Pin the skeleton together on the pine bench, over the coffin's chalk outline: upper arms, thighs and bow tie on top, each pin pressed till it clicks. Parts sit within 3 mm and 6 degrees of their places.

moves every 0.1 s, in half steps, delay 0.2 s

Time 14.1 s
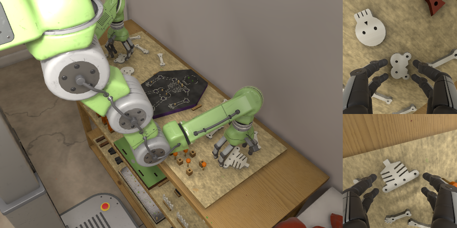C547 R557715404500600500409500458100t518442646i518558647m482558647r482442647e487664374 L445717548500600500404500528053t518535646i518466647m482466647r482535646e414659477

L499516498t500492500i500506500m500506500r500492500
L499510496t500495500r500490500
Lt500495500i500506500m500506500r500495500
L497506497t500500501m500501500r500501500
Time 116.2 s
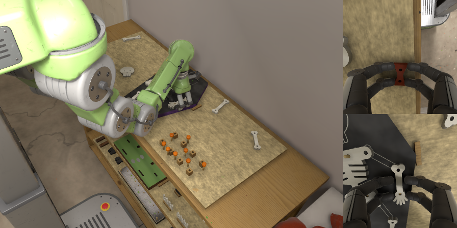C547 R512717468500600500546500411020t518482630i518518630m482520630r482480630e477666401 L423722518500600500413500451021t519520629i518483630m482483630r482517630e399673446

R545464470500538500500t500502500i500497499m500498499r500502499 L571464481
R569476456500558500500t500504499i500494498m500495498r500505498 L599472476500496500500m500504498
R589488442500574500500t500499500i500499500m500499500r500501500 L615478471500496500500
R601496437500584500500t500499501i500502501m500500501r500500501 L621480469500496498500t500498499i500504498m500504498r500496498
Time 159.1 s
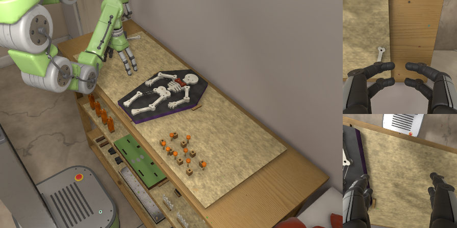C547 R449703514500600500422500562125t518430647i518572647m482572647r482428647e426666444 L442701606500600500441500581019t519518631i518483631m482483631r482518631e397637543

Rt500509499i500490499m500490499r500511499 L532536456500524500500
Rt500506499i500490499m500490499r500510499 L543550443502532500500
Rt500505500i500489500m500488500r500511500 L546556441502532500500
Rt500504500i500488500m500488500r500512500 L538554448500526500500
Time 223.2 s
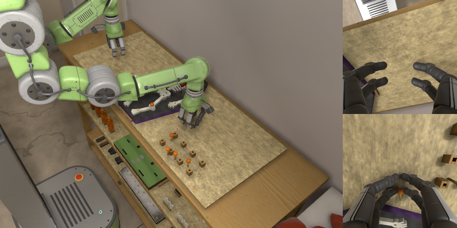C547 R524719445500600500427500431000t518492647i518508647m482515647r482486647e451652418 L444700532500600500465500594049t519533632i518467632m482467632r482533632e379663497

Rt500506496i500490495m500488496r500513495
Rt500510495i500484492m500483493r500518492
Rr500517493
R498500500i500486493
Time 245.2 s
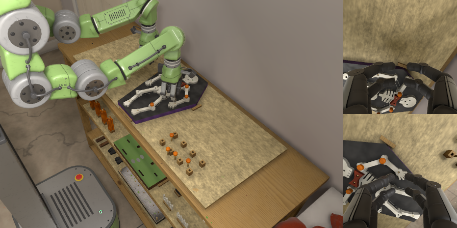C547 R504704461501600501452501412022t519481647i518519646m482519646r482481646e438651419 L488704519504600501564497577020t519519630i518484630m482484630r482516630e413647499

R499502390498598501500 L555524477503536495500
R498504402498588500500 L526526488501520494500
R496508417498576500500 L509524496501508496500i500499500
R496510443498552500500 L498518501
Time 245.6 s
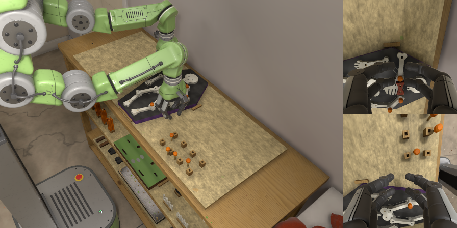C547 R505705439500600501407500464023t519481647i518520646m482520646r482481646e432654411 L503708513506600501585494552019t519518631i518483630m482482631r482518630e424638498

R496512468498530501500
R497510487498512501500 L496502501
R499506496 L498500501
R498502500500500500500
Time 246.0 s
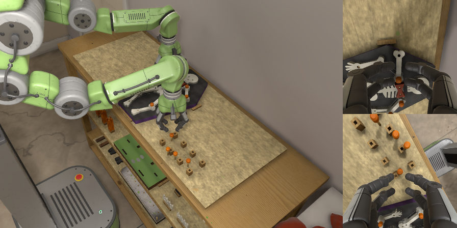C547 R504707428500600500400500497023t519481647i518520646m482520646r482481647e430656409 L504711513507600501586493550019t519518631i518482631m482482631r482518631e424638498

hold
hold
hold
L496498501
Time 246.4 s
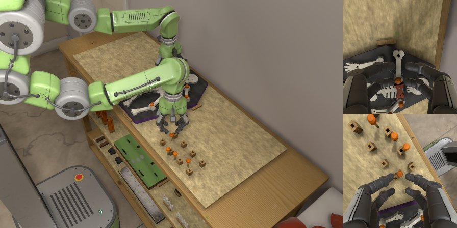C547 R504708428500600500400500497023t519481647i518520646m482520646r482481647e430656409 L504711513507600501586493550019t519518631i518482631m482482631r482518631e424638498

L495498503
R498498501
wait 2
R496498501
hold
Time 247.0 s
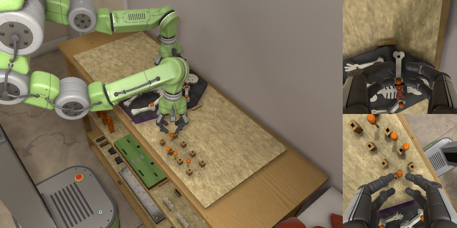C547 R504708428500600500400500497023t519481647i518520646m482520646r482481647e430656409 L504711513507600501586493550019t519518631i518482631m482482631r482518631e424638498

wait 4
L494502500
L492508500
L492516500
L494520500t500497500i500503500m500503500r500497500
L496516501t500495500i500505500m500505500r500495500
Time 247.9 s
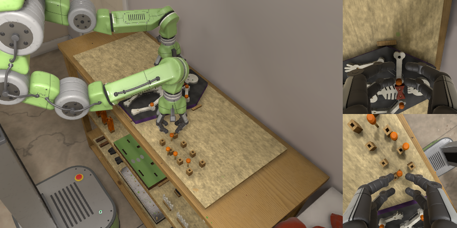C547 R504708428500600500400500497023t519481647i518520646m482520646r482481647e430656409 L503712513507600501586493551019t519518631i518482631m482482631r482518631e423639498

L498508501t500495500i500505500m500505500r500495500
Lt500496500i500505500m500505500r500495500
L496500501t500497500i500505500m500505500r500495500
Lt500502500i500500499m500505500r500495500
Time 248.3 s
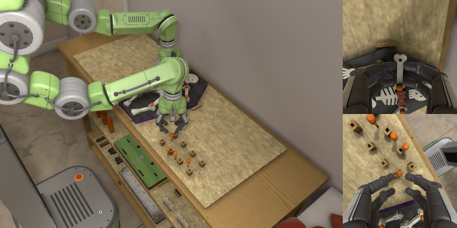C547 R504708428500600500400500497023t519481647i518520646m482520646r482481647e430656409 L503716514507600501586493550010t519513631i518487631m482487631r482513631e424639498

Lt500500498i500503498m500503498r500498498
L496500499500502500500t500497497i500506497m500505496r500495496
Lt500497498i500505498m500505496
Li500505498m500505497r500494497
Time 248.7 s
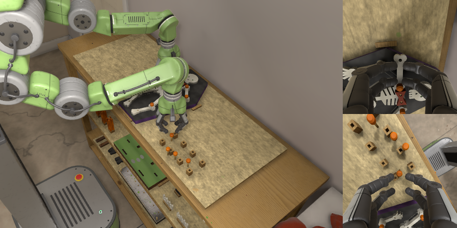C547 R504707428500600500400500497023t519481647i518520646m482520646r482481646e430656409 L503716514507600501586493550008t519512630i518489630m482489631r482512630e424639498

Lt500497498i500506497m500506497r500493497
Lt500496498m500507496r500493496
Li500507496m500508496r500492496
L496500501500498500500
L494500500500494500500
L492500498500488500500
L491498496502480500500
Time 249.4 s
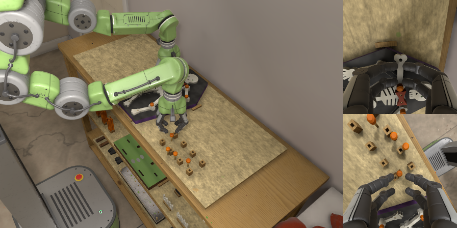C547 R504708428500600500400500497023t519481647i518520646m482520646r482481646e430656409 L503716514507600502586493551007t519512630i518489630m482489630r482512630e424639498

L489498495503472503500
L489498495503466503500
L489498493502464500500
L489500493500462500500m500507497
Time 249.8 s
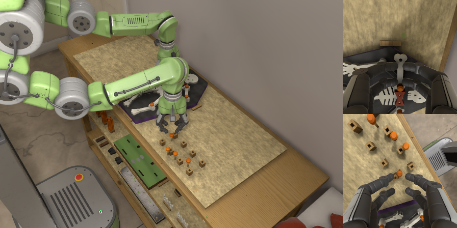C547 R504708428500600500400500497023t519481647i518520646m482520646r482481647e430656409 L502716513505600505575493566007t518512630i518489630m482489630r482512630e423640496

L490500491500462500500t500497498i500505497m500505497r500494497
L490498491500462500500i500506497m500506497r500493497
L490498491500462500500t500496498
L492500492500464502500t500495497i500507496m500507496r500492496
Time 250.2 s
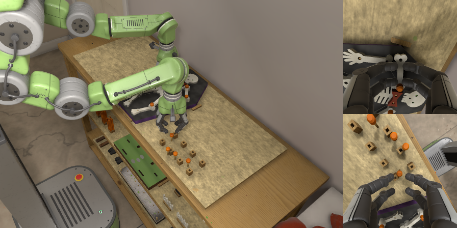C547 R504707428500600500400500497023t519481647i518520646m482520646r482481647e430656409 L500715511504600506554492584007t518512630i518489630m482489630r482512630e422642495

L492500492500466502500t500496498i500506497m500506497r500493497
L492500492500472500500t500497498m500505497r500494497
L493500494500478500500t500496498m500506497r500493497
L495500497500484500500i500507496m500507497r500492496
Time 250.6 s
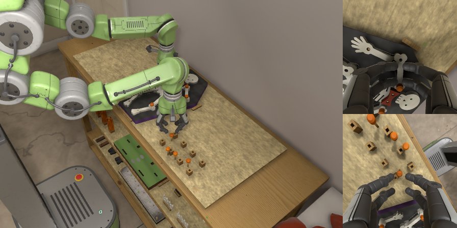C547 R504708428500600500400500497023t519481647i518520646m482520646r482481647e430656409 L499715509502600507532493594007t518512630i518489630m482489630r482512630e422642494

L495500497500488500500t500495497i500508496m500507496
hold
hold
hold
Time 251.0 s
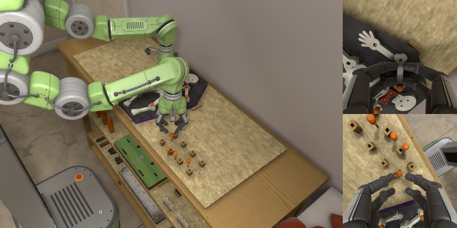C547 R504708428500600500400500497023t519481647i518520646m482520646r482481647e430656409 L499715508502600507524492597007t518512630i518489630m482489630r482512630e422642494

L496500499500496500500
L496500499500494500500
L494500499498492500500
L494500499499492498500t500496498i500506497m500505498r500494497
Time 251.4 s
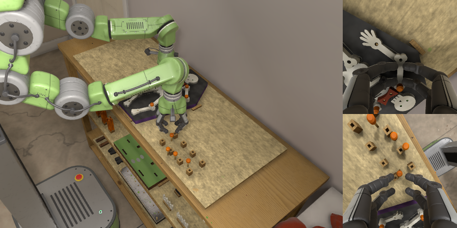C547 R504708428500600500400500497023t519481647i518520646m482520646r482481647e430656409 L499715508501600508521492597007t518512630i518489630m482489630r482512630e422642493

Lt500499499i500502499m500502499r500498499
L496500499499500496500t500501500i500499500m500499500r500501500
Lt500502500
Lt500502500i500497500m500497500r500502500
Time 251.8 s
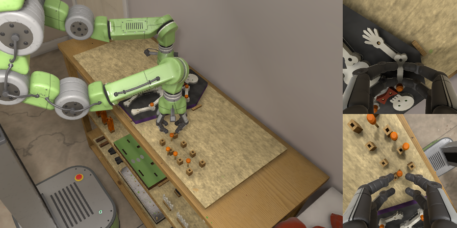C547 R504708428500600500400500497023t519481647i518520646m482520646r482481647e430656409 L499715508503600507518493598008t518513630i518489630m482489631r482512630e421643493

L496494501t500503500i500497500m500497500r500503500
L496484501500498500500t500505500i500494500m500493500r500506500
L492478498498488501500i500495501
L484476496493474502500i500496501m500496500
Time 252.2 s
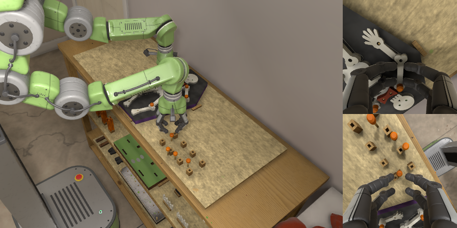C547 R504708428500600500400500497023t519481647i518520646m482520646r482481646e430656409 L499714508503600507517493598017t518518630i518484630m482484631r482517630e420644493

L475484494490456506500t500501501
L468494490488440507500
L462500488489432512500i500499500
L462500488488430514500
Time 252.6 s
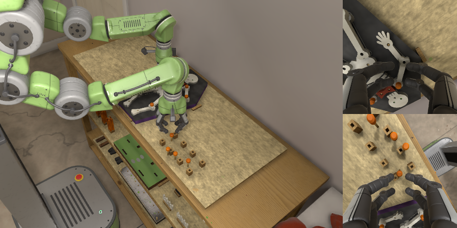C547 R504707428500600500400500497023t519481647i518520646m482520646r482481647e430656409 L495712506499600501489499599022t518519631i518482631m482481631r482519630e419645494

L464500489490432516500
L464502489492436516500
L471506491495448513500
L479514495496464509500
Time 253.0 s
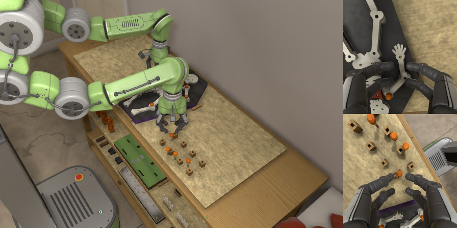C547 R504708428500600500400500497023t519481647i518520646m482520646r482481647e430656409 L487712503490599491443502582022t518519631i518481631m482481631r482519630e417647495

L486520497497482505500
L492520498t500497500i500503500m500503500r500497500
L498514500500498500500t500494500i500505500m500505500r500495500
L498508501500500500500i500505500m500505500
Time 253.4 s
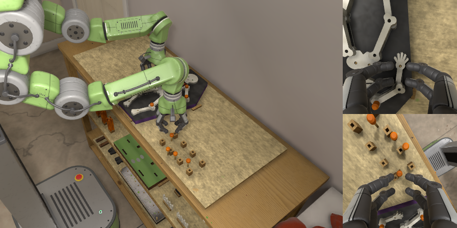C547 R504708428500600500400500497023t519481647i518520646m482520646r482481647e430656409 L485716502487598487430500571021t518519631i518481631m482482631r482518630e417648496

Lt500496500i500505500m500505500r500495500
Lt500497500i500505500m500505500r500495500
Lt500497500i500505500m500505500r500495500
Lt500497500i500505500m500500499r500501500
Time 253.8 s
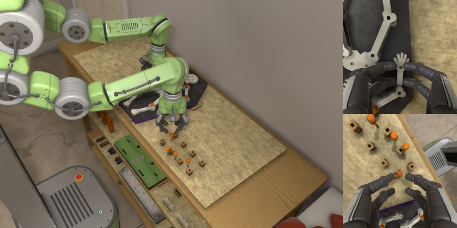C547 R504708428500600500400500497023t519481647i518520646m482520646r482481647e430656409 L485717502487598487430500571009t518512631i518488631m482487631r482513631e417648496

Lt500496500i500505500r500501500
Lt500496500i500505500m500500499
Lt500496500i500504500
Lt500500499i500501499r500498499
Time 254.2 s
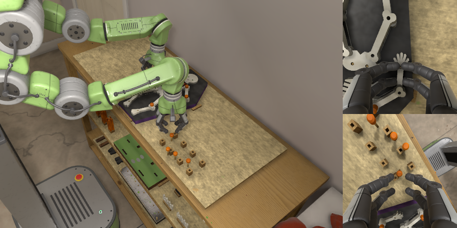C547 R504708428500600500400500497023t519481647i518520646m482520646r482481646e430656409 L485717502487598487430500571000t518508631i518494631m482487630r482513631e417648496

Lt500499498i500504497m500504498r500495497
Lt500497497i500507495m500507497r500492496
Lt500494496i500509494m500510495r500490495
R498504500 Lt500495497i500507495m500508496r500492496
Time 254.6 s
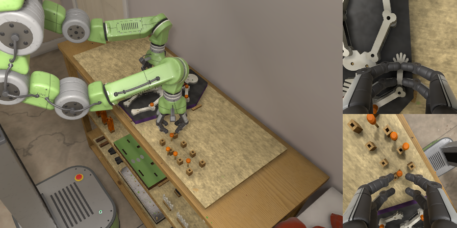C547 R504708428500600500400500497023t519481647i518520646m482520646r482481647e430656409 L485717502487598487430500571000t518507630i518495630m482488630r482512630e417648496

R498512500 L496500501i500507496m500508496
R498518500 Lt500499498i500502497m500505497r500495497
R498520501t500504500i500498500m500497500r500503500 Lt500506500i500493500m500499499r500501499
R498516501t500506500i500495500m500495500r500505500 Lt500510501i500487502m500494501r500506501
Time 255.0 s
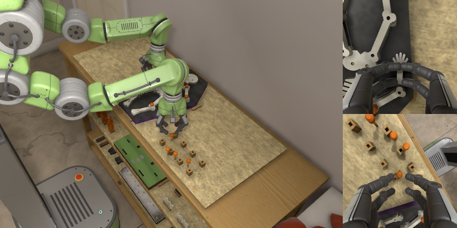C547 R504710428500600500400500497023t519481647i518520646m482520646r482481646e430657409 L485717503487598487430500571000t518507630i518495629m482488630r482512630e417648496

R498508501t500506500 Lt500509501i500488502m500493501r500507501
R498502500t500506500i500495500m500495500r500505500 L496496501
Rt500506500i500495500m500495500r500505500 L498494500
Rt500500499i500500499m500495500r500505500 L498486500m500499500
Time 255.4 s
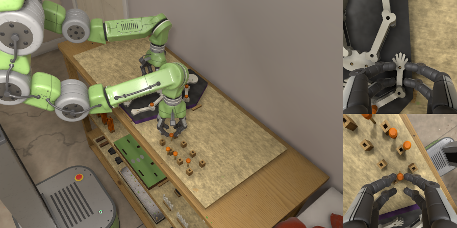C547 R504713428500600500400500497012t519488647i518516647m482514647r482487647e430658409 L484717503487598487430500571018t518517630i518483631m482482630r482518631e417648496

Ri500500499m500495500r500505500 L496478499
R498490501m500495500r500505500 L496482501m500501500
R498480501m500495500r500505500
R498482501m500499500r500501500
